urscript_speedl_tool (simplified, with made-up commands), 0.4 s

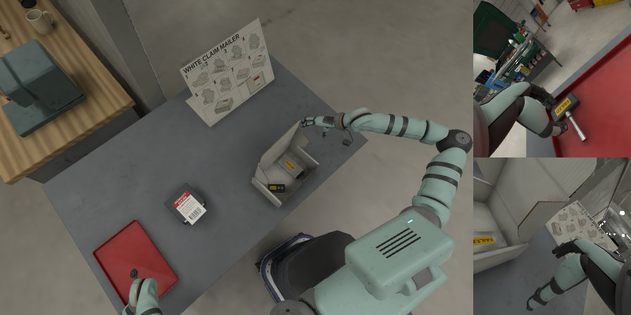R 320 959 492, -15 99 7, -89 -16 42, 81, tips 13 -11 103, 18 89 104, 4 90 105. L -352 1060 -162, 0 100 -1, 66 0 75, 36, tips 13 -15 104, 17 -64 105, 4 -63 105. Base. Camera 1887, 0 93 36, 100 0 0

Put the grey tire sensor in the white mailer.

right: speedl(in_tool([0.000, 0.000, 0.000, 0.00, 0.00, 0.00]), a=5)
right: rq_move(0)
right: set_thumb([0.000, 0.000, 0.000])
right: set_index([0.000, 0.000, 0.000])
right: set_middle([0.000, 0.000, 0.000])
left: speedl(in_tool([0.001, 0.000, 0.016, 0.00, 0.00, 0.00]), a=5)
left: rq_move(141)
left: set_thumb([0.000, 0.000, 0.000])
left: set_index([0.000, 0.000, 0.000])
left: set_middle([0.000, 0.000, 0.000])
set_base([0.000, 0.000, 0.000])
